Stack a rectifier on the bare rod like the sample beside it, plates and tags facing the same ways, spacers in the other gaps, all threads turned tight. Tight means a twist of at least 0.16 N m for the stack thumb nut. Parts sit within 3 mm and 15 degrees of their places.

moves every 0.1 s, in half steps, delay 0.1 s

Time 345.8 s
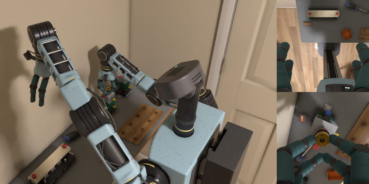C541 R470794591500600496599500487019t518482630i519517631m481505627r481495627e531764552 L431705483500600500551500586112t519566631i519434631m481434631r481566631e472682426

R501498497501512502500
R502498496500500500500
hold
hold
hold
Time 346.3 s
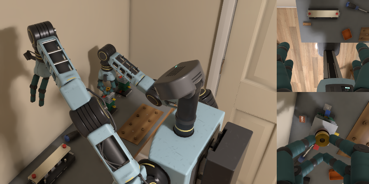C541 R470794591499600496599500485019t518482630i519517631m481505627r481495627e531764552 L431705483500600500551500586112t519566631i519434631m481434631r481566631e472682426

hold
Rt501519492i499471485m500481489r500519489
Rt500508497i500487495m500492496r500508496
Rt500499500i500501500m500501500r500499500
Rt500497500i500503500m500503500r500497500
Rt500496500i500505500m500504500r500496500
Rt500486500i500514500m500519502r500480502
Rt500486500m500521503r500478503
Rt500492500m500519503r500481502
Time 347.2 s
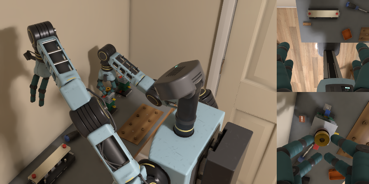C541 R470794590499600496599500485033t518474631i519523631m481513628r481488628e531764552 L431705483500600500551500586112t519566631i519434631m481434631r481566631e472682426

Rr500489501
Rm500506501r500494501
hold
Rm500502500
R502498499r500499500
R502484499m500501500r500499500e500486507
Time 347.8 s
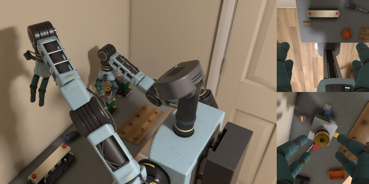C541 R470794590499600496599500485050t518466630i519533631m481532631r481468631e531764552 L431705483500600500551500586112t519566631i519434631m481434631r481566631e472682426

R501466497e506472520
R501440497e513450534
R501420497e517428544
R503418498e516428538
R506430498e509438528
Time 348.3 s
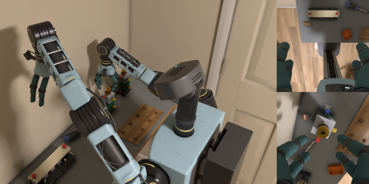C541 R470784590500600497599500485050t518466631i519533631m481532631r481467631e533757557 L431705483500600500551500586112t519566631i519434631m481434631r481566631e472682426

R506454498e506458516
R503476498
hold
hold
hold
hold
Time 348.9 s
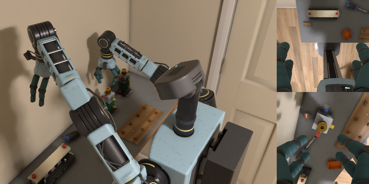C541 R470776591499600496599500485050t518466631i519533631m481532631r481467631e535749561 L431705483500600500551500586112t519566631i519434631m481434631r481566631e472682426

hold
R499498496
hold
hold
hold
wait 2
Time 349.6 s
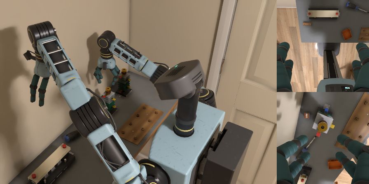C541 R470776591499600496599500485050t518466631i519533631m481532631r481467631e535749561 L431705483500600500551500586112t519566631i519434631m481434631r481566631e472682426

hold
hold
hold
hold
hold
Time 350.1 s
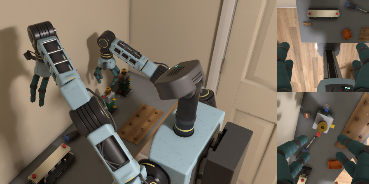C541 R470776591499600496599500485050t518466631i519533631m481532631r481467631e535749561 L431705483500600500551500586112t519566631i519434631m481434631r481566631e472682426

done
